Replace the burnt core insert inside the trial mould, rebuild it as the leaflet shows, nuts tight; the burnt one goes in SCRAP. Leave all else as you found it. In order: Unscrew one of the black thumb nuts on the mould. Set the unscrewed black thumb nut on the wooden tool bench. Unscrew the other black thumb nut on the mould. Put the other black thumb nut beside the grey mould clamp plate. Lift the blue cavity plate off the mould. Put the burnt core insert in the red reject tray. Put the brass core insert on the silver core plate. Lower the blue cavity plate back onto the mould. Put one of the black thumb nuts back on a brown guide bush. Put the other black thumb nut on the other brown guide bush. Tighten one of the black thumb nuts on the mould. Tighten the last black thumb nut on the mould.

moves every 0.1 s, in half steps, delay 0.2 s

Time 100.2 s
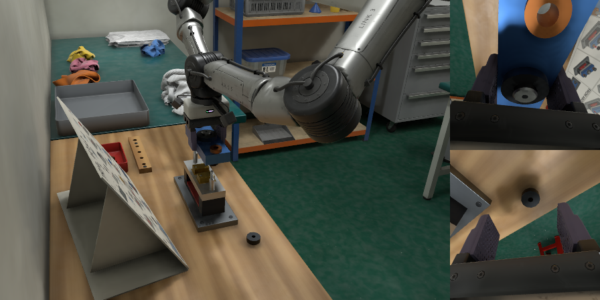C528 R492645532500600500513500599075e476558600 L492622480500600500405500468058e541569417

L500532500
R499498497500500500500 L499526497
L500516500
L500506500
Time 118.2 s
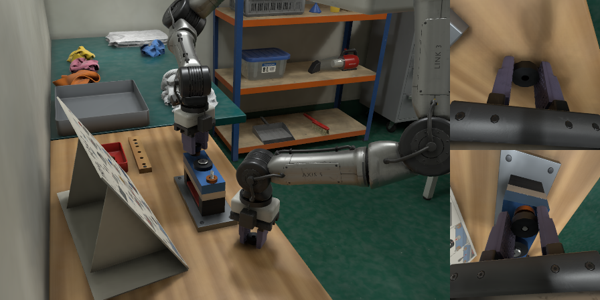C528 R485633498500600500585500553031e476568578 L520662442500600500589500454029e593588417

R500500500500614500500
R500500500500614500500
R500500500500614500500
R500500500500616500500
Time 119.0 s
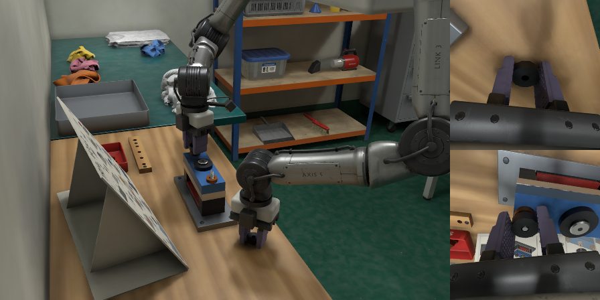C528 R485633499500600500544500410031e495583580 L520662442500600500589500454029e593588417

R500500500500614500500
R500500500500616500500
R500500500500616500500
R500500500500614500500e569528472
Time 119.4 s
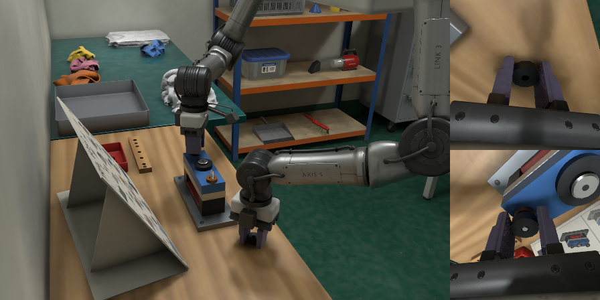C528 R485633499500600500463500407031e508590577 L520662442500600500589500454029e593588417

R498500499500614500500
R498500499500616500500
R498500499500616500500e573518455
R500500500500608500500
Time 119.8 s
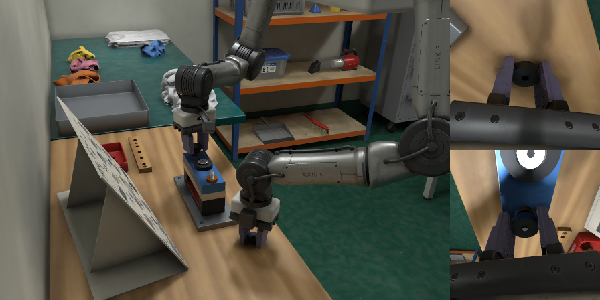C528 R485633499500600500406500465031e524595570 L521662442500600500589500454029e593588416

R500500500500582500500
R500500500500550500510
R500500500500522500506e523500480
hold
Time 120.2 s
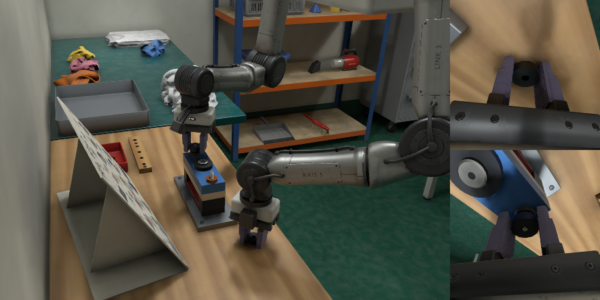C528 R485633499500600500403500525031e536597562 L521662442500600500589500454029e593588416

hold
hold
hold
R498498499500492500500
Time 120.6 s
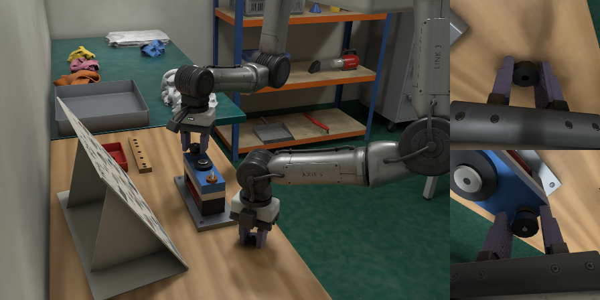C528 R485633499500600500404500528037e537597561 L520662442500600500589500454029e593588417

R498498499500454500500
R500500500500412500500e441494543
R500500500500390500500
R499500502500384500500
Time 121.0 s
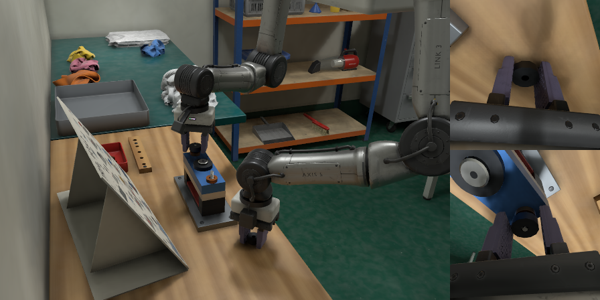C528 R485633498499600500400499496037e531597565 L521662442500600500589500454029e593588417

R500500500501384498500e421478544
R500500500501384498500
R500500500500386500500
R500500500498386499500
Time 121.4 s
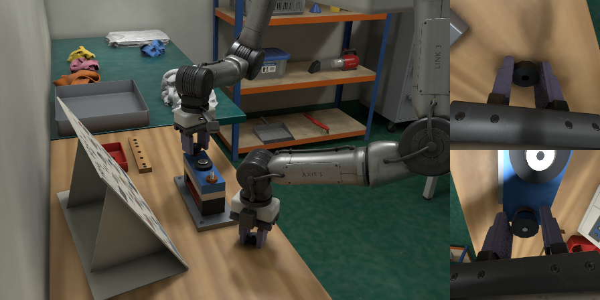C528 R485633498499600501436500423037e515593574 L520662442500600500589500454029e593588417

R500500500501386498500e427468522
R498500499501386498500
R500500500501386498500
R502500501500384500500
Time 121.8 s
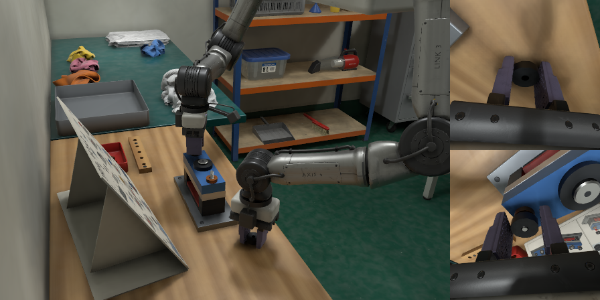C528 R485633498499600500514500401037e501586579 L520662442500600500589500454029e593588416

R500498500498384499500
R498498499501386498500
R498500499501386498500
R500500500500386500500e449460495
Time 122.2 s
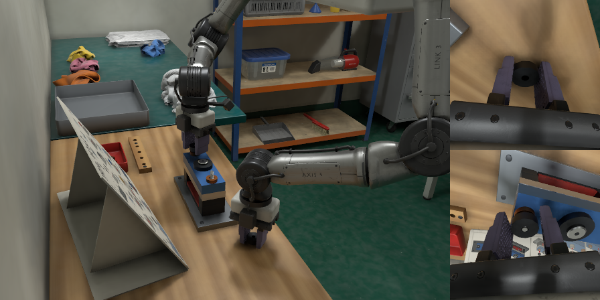C528 R485633498500600500583500444037e489579580 L520662442500600500589500454029e593588416

R500500500500386500500
R500500500500386500500
R500500500501384498500
R499498502501384498500
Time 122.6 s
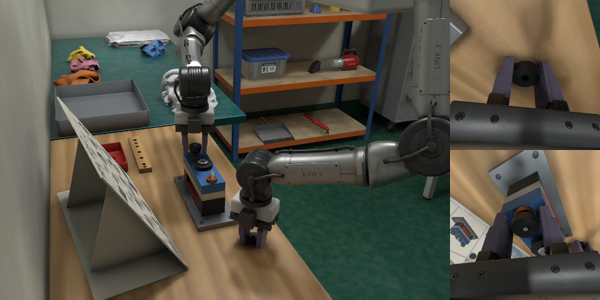C528 R485633498499600500597501524037e479571578 L520662442500600500589500454029e593588417

R500498500500384500500
R500500500500386500500
R500500500500386500500
R500500500501386498500
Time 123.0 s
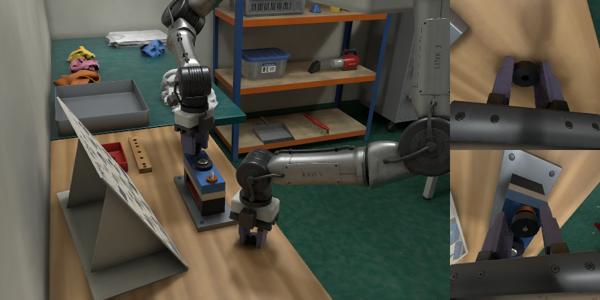C528 R485633498499600500547500588037e472564576 L520662442500600500589500454029e593588417

R500500500501384498500
R500500500500384500500
R500500500500386500500e470458474
R500498500500386500500
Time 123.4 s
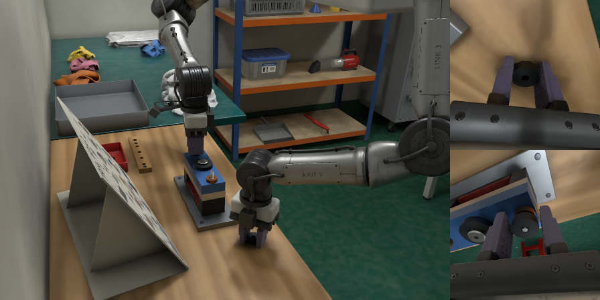C528 R485633499500600500466500594037e465556572 L520662442500600500589500454029e593588417

R498498499500384500500
R502500501501384498500
R500500500501386498500
R500500500500392500483
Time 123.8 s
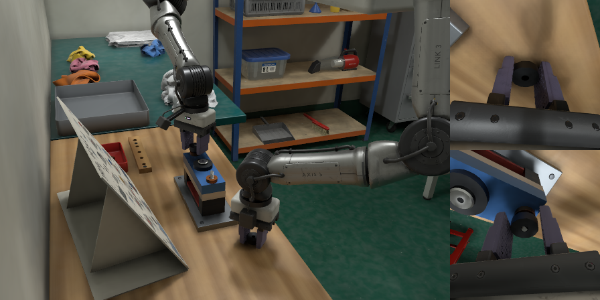C528 R485633499500600500407500538037e460548566 L520662442500600500589500454029e593588417

R500500500500418500500
R500500500500450500500
R500500500500478500500
hold
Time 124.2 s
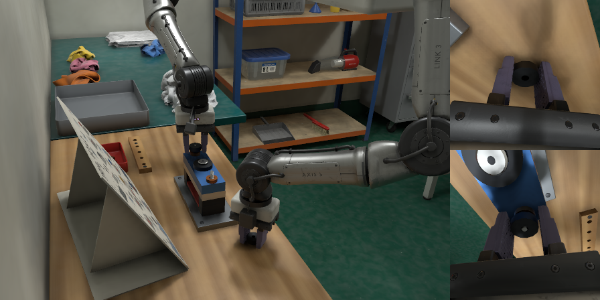C528 R485633499500600500402500479031e457542561 L520662442500600500589500454029e593588417

hold
R500498500500500500500
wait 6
R500498500500546500500
R500498500500592500500
R500498500500614500500
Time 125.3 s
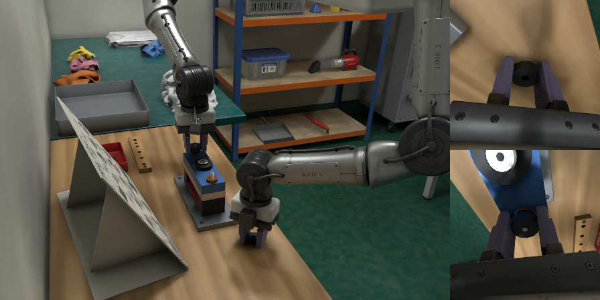C528 R485633499500600500402500478030e457543561 L520662442500600500589500454029e593588417

R500498500500616500500
R500498500500616500500
R498498499500614500500
R498498499500614500500
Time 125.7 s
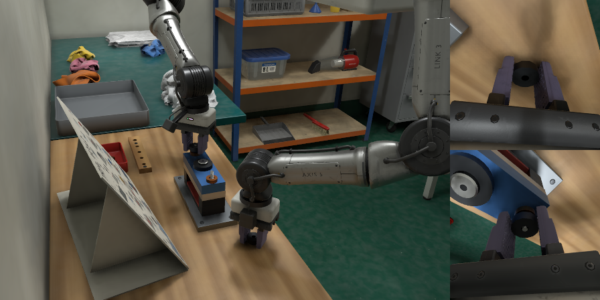C528 R485633499500600500417500556030e462551568 L521662442500600500589500454029e593588417

R498498499499616502500
R498498499499616502500
R500498500500616500500
R500498500500614500500
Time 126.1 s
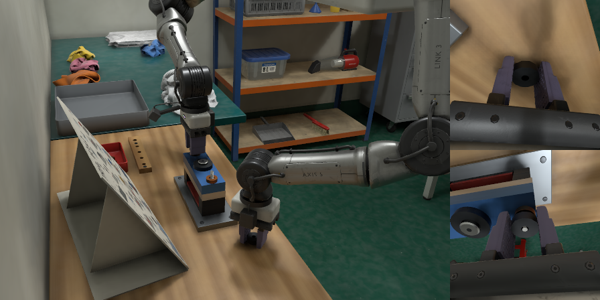C528 R485633498500600500486500599030e468559573 L521662442500600500589500454029e593588417

R500498500500614500500
R500498500500614500500
R500498500500616500500e531532515
R500498500500616500500
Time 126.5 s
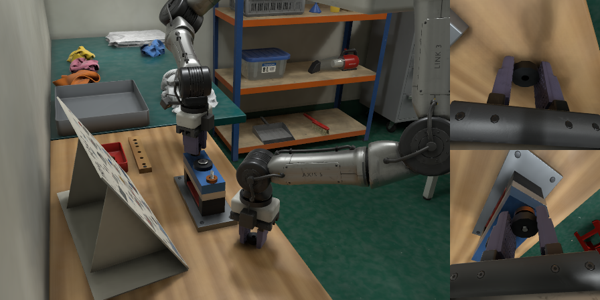C528 R485633499500600500564500577029e475567577 L521662442500600500589500454029e593588417

R500498500499616502500
R500498500499614502500
R500498500499614502500
R500498500499616502500
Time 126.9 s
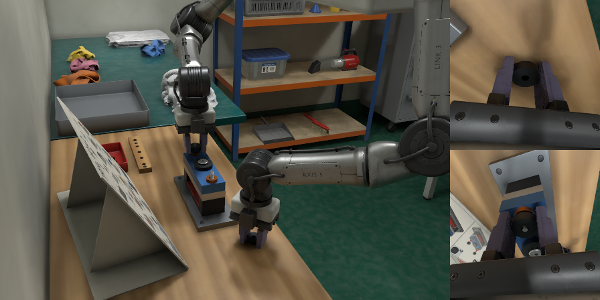C528 R485633499500600500600500503029e483574579 L521662442500600500589500454029e593588416

R500498500500616500500
R500498500500614500500e547532499
R500498500500614500500
R500498500500614500500
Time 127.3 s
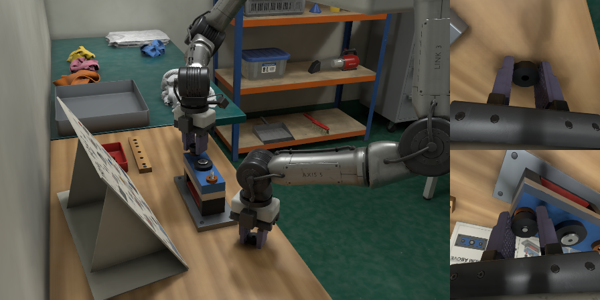C528 R485633499500600500569500428029e493582580 L521662442500600500589500454029e593588416

R500498500500616500500
R500498500500616500500
R498498499500614500500
R498498499500614500500e564528478
